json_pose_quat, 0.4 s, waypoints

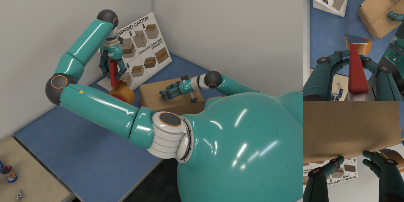R 464 78 943, 52 66 -54, -71 69 15, 45, tips 0 -32 145, 12 30 147, -12 30 147. L 451 307 1097, 0 0 -100, -68 -73 0, 16, tips 0 18 145, 12 -16 146, -12 -15 146. Base. Camera -433 412 1786, 70 -20 -69, -28 -96 0
{"right": {"position": [0.464, 0.078, 0.943], "rotation": [0.410, -0.308, 0.822, 0.247], "gripper": 0.045, "thumb": [0.000, -0.032, 0.145], "index": [0.012, 0.030, 0.147], "middle": [-0.012, 0.030, 0.147]}, "left": {"position": [0.451, 0.307, 1.097], "rotation": [0.000, 0.931, -0.365, 0.002], "gripper": 0.016, "thumb": [0.000, 0.018, 0.145], "index": [0.012, -0.016, 0.146], "middle": [-0.012, -0.015, 0.146]}, "base": [0.000, 0.000, 0.000]}

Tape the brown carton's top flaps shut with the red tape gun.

{"right": {"position": [0.465, 0.079, 0.932], "rotation": [0.400, -0.306, 0.827, 0.248], "gripper": 0.046, "thumb": [0.000, -0.033, 0.146], "index": [0.012, 0.031, 0.147], "middle": [-0.012, 0.031, 0.147]}, "left": {"position": [0.451, 0.316, 1.145], "rotation": [0.058, 0.961, -0.270, 0.019], "gripper": 0.001, "thumb": [0.000, -0.008, 0.132], "index": [0.012, 0.004, 0.138], "middle": [-0.012, 0.005, 0.138]}, "base": [0.000, -0.001, 0.000]}
